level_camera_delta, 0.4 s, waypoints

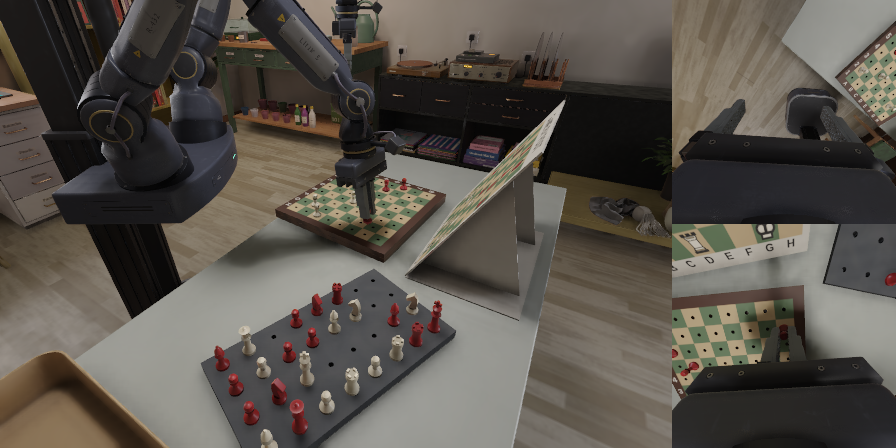R 57 380 634, 14 98 -11, -61 0 -79, 11. L 31 179 1185, 0 100 0, -2 0 -100, 110. Base. Camera 468, -1 55 84, 100 2 0

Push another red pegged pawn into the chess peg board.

R501495599500500500489 L500500500500500500500 B500500500
